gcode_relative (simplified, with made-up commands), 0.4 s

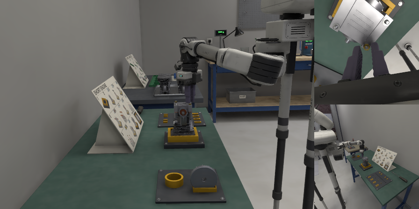R 586 48 1017, 1 0 -100, -67 -74 -1, 17. Base. Camera 666 1247 1290, 5 -97 -23, -100 -4 -4

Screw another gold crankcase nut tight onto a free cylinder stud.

G91 G1 X-0.5 Y-59.3 Z10.8 A-0.4 B-0.3 C15.7 S21.7
